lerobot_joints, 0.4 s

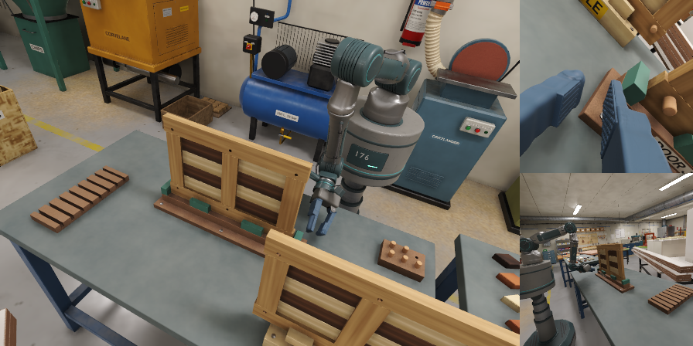R joints 20 68 126 -21 -80 148, 583 -104 826, 92 5 -38, 21 -89 41, 23. Torso joints 255. Base. Camera 1249 -82 1535, -74 -24 -63, -39 92 10
{"j1.pos": 19.8, "j2.pos": 68.1, "j3.pos": 125.5, "j4.pos": -21.2, "j5.pos": -80.4, "j6.pos": 148.5, "grip.pos": 26, "t1.pos": 255.4, "forward.pos": 0.0, "left.pos": 0.0, "turn_left.pos": 0.0}

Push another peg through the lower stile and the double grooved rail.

{"j1.pos": 11.1, "j2.pos": 60.5, "j3.pos": 123.4, "j4.pos": -16.5, "j5.pos": -55.0, "j6.pos": 150.3, "grip.pos": 26, "t1.pos": 255.3, "forward.pos": 0.0, "left.pos": 0.1, "turn_left.pos": 0.0}
